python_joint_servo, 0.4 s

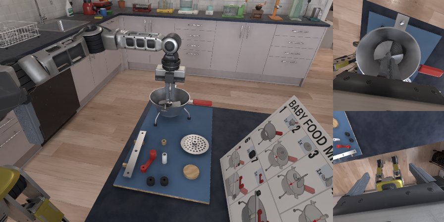R joints 140 28 -99 99 -44 98 -109, 331 -80 1222, 0 0 -100, 0 -100 0, 110. L joints 119 66 -120 72 102 -90 -85, 463 491 1021, 0 0 -100, 100 4 0, 7. Torso joints 414. Base. Camera 574 -219 1438, -14 81 -57, 98 18 2
right.servo_j([2.451, 0.486, -1.732, 1.730, -0.766, 1.712, -1.903])
right.gripper.move(0.110)
left.servo_j([2.078, 1.153, -2.102, 1.260, 1.781, -1.575, -1.479])
left.gripper.move(0.007)
torso.move(0.414)
base.move(0.000, 0.000, 0.000)

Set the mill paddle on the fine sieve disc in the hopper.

right.servo_j([2.450, 0.485, -1.732, 1.729, -0.767, 1.712, -1.903])
left.servo_j([2.061, 1.159, -2.102, 1.269, 1.777, -1.557, -1.476])
left.gripper.move(0.000)
